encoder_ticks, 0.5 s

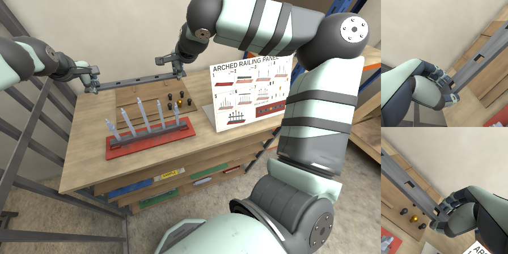R joints 142 40 62 101 72 3 -18, 560 -239 279, 16 2 -99, 96 -23 15, 25, tips 13 19 104, 17 57 105, 4 57 105, -10 57 102. L joints 150 -5 19 81 5 -22 0, 628 29 278, 13 -9 -99, -96 24 -15, 25, tips 13 -19 104, 18 -57 105, 3 -57 105, -11 -57 102. Torso joints 698. Base. Head -30 52. Camera 121 -39 575, 53 -31 -79, -50 -86 0
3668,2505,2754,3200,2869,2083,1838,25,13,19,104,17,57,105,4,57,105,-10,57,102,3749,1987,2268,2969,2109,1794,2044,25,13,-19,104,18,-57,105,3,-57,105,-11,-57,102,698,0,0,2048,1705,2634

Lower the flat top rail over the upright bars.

3669,2505,2755,3200,2871,2082,1839,11,14,39,98,18,46,102,4,52,104,-10,54,101,3751,1987,2268,2969,2110,1793,2045,11,15,-39,99,17,-46,103,4,-52,103,-10,-53,101,698,-10,-1,2057,1704,2634
